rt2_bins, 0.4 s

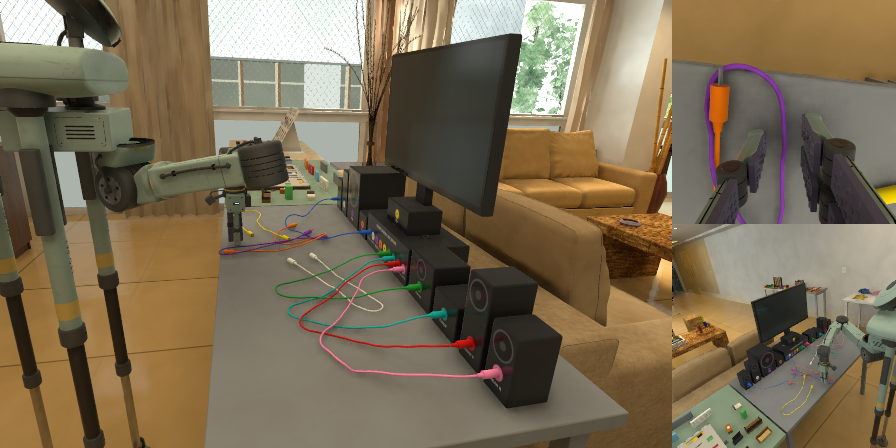R 468 181 33, 0 0 -100, -11 99 0, 26. Base. Camera 481 -1053 487, 23 92 -32, 97 -23 4

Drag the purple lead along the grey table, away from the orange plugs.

0 128 128 117 128 128 128 199 128 128 128
